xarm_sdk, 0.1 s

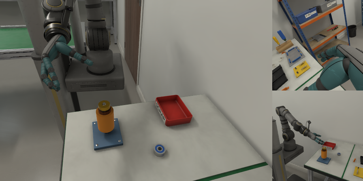R 26 -438 251, 69 -57 -45, -68 -72 -14, 81, tips 13 -10 103, 18 89 104, 3 90 105. Camera 116 -794 467, 14 78 -61, 99 -14 4
arm.set_servo_cartesian([26.4, -438.4, 251.2, -162.4, -61.9, -59.3])
arm.set_gripper_position(850)
arm.move_thumb(12.6, -10.4, 103.3)
arm.move_index(17.8, 89.1, 104.2)
arm.move_middle(3.4, 89.7, 105.2)

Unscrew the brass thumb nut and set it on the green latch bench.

arm.set_servo_cartesian([22.3, -419.6, 240.3, -177.1, -49.7, -30.0])
arm.move_thumb(12.6, -10.3, 103.3)
arm.move_index(17.8, 89.0, 104.3)
arm.move_middle(3.4, 89.6, 105.3)
